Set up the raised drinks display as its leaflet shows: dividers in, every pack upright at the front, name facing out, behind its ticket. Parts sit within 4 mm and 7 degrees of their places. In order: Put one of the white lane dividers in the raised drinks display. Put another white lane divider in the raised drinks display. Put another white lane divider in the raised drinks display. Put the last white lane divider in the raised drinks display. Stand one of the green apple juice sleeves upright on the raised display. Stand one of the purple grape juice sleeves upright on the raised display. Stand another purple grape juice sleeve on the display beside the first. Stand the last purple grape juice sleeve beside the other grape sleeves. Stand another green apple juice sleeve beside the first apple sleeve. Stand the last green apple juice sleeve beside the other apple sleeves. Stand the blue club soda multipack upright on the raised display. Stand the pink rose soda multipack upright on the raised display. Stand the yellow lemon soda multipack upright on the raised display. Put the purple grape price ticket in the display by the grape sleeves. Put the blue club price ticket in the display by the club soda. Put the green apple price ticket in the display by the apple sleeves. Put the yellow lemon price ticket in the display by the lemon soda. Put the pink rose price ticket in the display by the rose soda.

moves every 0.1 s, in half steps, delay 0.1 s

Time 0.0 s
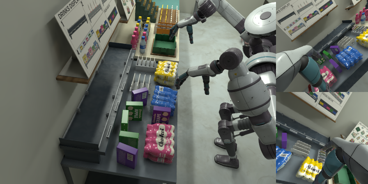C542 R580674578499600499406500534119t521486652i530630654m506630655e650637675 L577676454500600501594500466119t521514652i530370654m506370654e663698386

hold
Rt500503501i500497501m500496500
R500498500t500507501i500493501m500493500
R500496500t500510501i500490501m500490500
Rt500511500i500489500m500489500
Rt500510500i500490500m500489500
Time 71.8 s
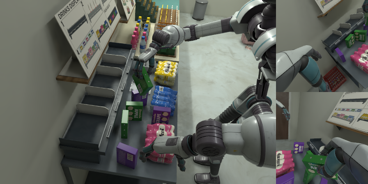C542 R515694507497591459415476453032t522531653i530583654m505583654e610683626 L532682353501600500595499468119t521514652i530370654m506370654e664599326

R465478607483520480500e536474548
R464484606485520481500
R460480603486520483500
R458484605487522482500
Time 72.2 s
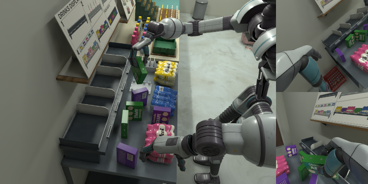C542 R508690529503585448407484468032t521531653i530583654m505584654e617678635 L532682353501600500595499468119t521514652i530370654m506370654e664599326

R454488602489522484500
R452488599490524485500
R448490597489526488500
R444492595490526490500e504482512
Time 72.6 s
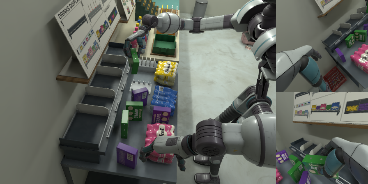C542 R497687550503580440401493486032t521531653i530583654m505584654e620675639 L532682353501600500595499468119t521514652i530370654m506370654e664599326

R438498590491526491500e496484508
R436500583494528495500
R442506570497526495500
R447502557498522497500
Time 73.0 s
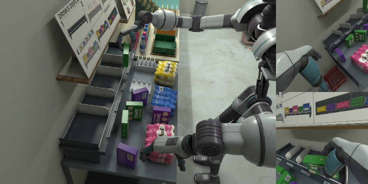C542 R484688568496576435400499505032t521531653i530583654m505584654e618673639 L532682354501600500595499468119t521514652i530370654m506370654e664599326

R456500543497518500500
R469502529497512500500
R486500515500506500500 L502500499
hold
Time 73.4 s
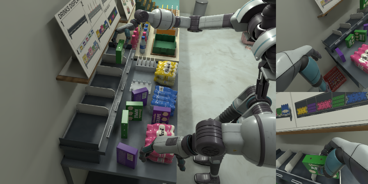C542 R477688575491575434401500514032t521531653i530583654m505584654e616673638 L532682353501600500595499468119t521514652i530370654m506370654e664599326

hold
R502498499
hold
hold
R494516502497504500500
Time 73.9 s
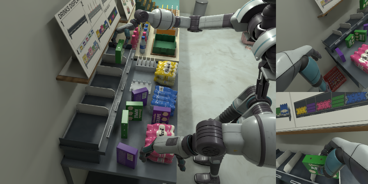C542 R477689575490575435401500514032t521531653i530583654m505584654e616673638 L532682353501600500595499468119t521514652i530370654m506370654e664599326

R486538505494506499500t504534488m501486495
R486554505494506499500
R488556504497502500500
R490562502498494501500
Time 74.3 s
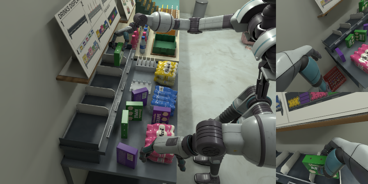C542 R474697575489573433402501518032t521531653i530583654m506584654e616678635 L532682353501600500595499468119t521514652i530370654m506370654e664599326

R491566501498488501500
R493560500500490500500e489516481
R497550500500494500500e494512485
R506536501e505512494
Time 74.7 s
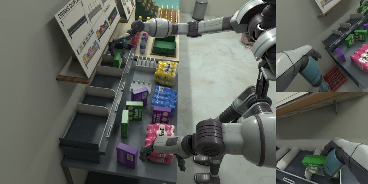C542 R472711576494573432401501511032t521531653i530583654m506584654e614682630 L532682353501600500595499468119t521514652i530370654m506370654e664599326

R513526498e510510500
R521514495
R521500495
R519500492
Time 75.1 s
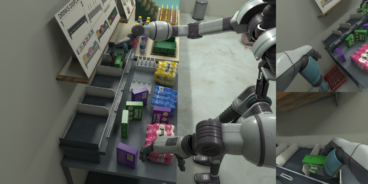C542 R475716575493573432401501511032t521531653i530583654m506584654e617683631 L532682353501600500595499468119t521514652i530370654m506370654e664599326

R513500491499502498500
R511500492499502498500
R513500494500504497500t504535488m501488497
R513500494500504497500
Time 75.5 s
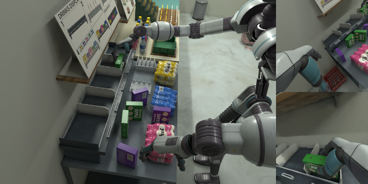C542 R476716575490573432401500514032t522531653i530583654m506583653e620684633 L532682353501600500595499468119t521514652i530370654m506370654e664599326

R512500496499504498500
R510504498499504498500
R509504499
R508502497499498496500
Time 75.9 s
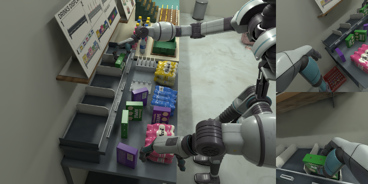C542 R478716575486573433402499519032t523531653i530583654m506583654e622684634 L532682353501600500595499468119t521514652i530370654m506370654e664599326

R506502498499498496500
hold
hold
R506502498500496497500
R506502498500494497500
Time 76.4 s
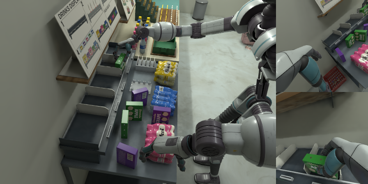C542 R478716575486573433402500520032t523531653i530583654m506583654e623684634 L532682353501600500595499468119t521514652i530370654m506370654e664599326

R506502498499492496500
R504502499499492496500t501536487
R506502498499492496500
R506502498499492496500
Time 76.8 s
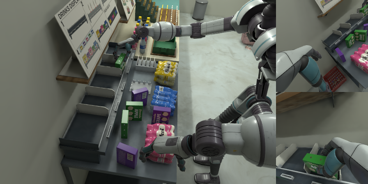C542 R478716575488573433401500517032t524531653i530583654m506582654e622684634 L532682353501600500595499468119t521514652i530370654m506370654e664599326

R506502498499492496500
R507502500499492496500
R507502500501492494500
R507502500501490494500
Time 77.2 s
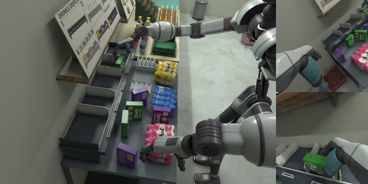C542 R478716575490573432401501515032t524531653i530583654m506583654e621684634 L532682353501600500595499468119t521514652i530370654m506370654e664599326

hold
R507504500499492496500
R507504500498490494500
hold
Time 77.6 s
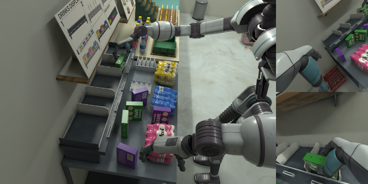C542 R478716575493573432401501512032t524531653i530583654m506582654e620684633 L532682353501600500595499468119t521514652i530370654m506370654e664599326

hold
Rt499536487
hold
hold
R506504498500496497500
